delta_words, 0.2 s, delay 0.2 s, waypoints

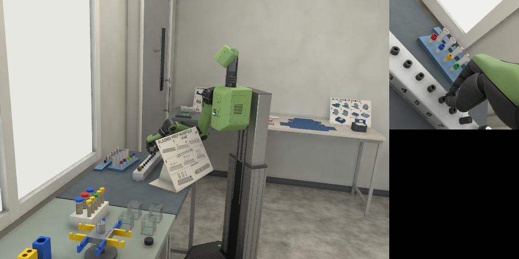R -234 707 2092, -6 98 18, -100 -6 -1, 2, tips 16 34 124, 17 58 125, 7 45 63, -10 43 56. Base. Camera 803, 1 25 97, 100 -6 0

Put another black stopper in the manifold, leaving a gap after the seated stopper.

R down 6 tipaway 1 close 2t502511497i502488496r500500500
